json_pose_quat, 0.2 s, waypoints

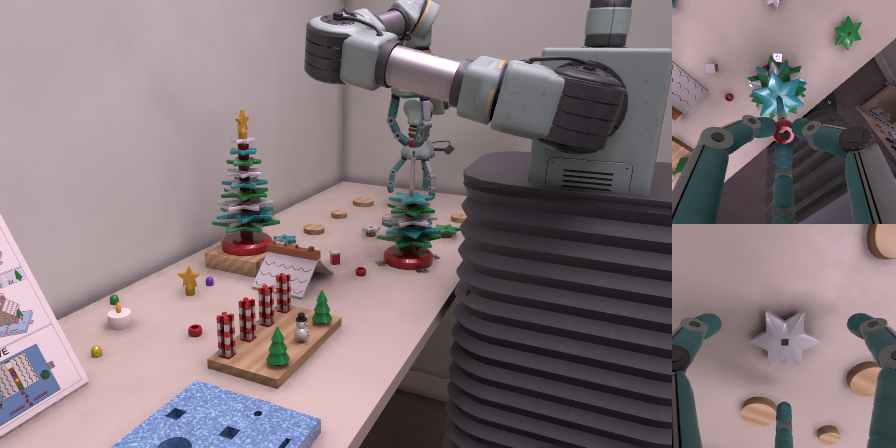R 477 -489 63, 0 0 -100, 10 100 0, 127, tips 0 -71 147, 62 36 147, -62 36 147. L 361 -82 272, -1 -9 -100, -22 -97 9, 17, tips 0 17 146, 15 -8 146, -13 -8 146. Base. Camera 5 1040 455, 41 -86 -30, -90 -43 1
{"right": {"position": [0.477, -0.489, 0.063], "rotation": [0.001, 0.049, 0.999, -0.001], "gripper": 0.127, "thumb": [0.000, -0.071, 0.147], "index": [0.062, 0.036, 0.147], "middle": [-0.062, 0.036, 0.147]}, "left": {"position": [0.361, -0.082, 0.272], "rotation": [0.046, 0.993, -0.108, 0.001], "gripper": 0.017, "thumb": [0.000, 0.017, 0.146], "index": [0.015, -0.008, 0.146], "middle": [-0.013, -0.008, 0.146]}, "base": [0.000, 0.000, 0.000]}

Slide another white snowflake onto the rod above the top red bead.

{"right": {"position": [0.476, -0.488, 0.056], "rotation": [0.000, 0.050, 0.999, -0.001], "gripper": 0.113, "thumb": [0.000, -0.066, 0.147], "index": [0.053, 0.030, 0.147], "middle": [-0.053, 0.031, 0.147]}, "left": {"position": [0.360, -0.082, 0.268], "rotation": [0.042, 0.993, -0.105, 0.019], "gripper": 0.002, "thumb": [0.000, 0.009, 0.142], "index": [0.005, -0.003, 0.141], "middle": [-0.005, -0.003, 0.141]}, "base": [0.000, 0.000, -0.001]}
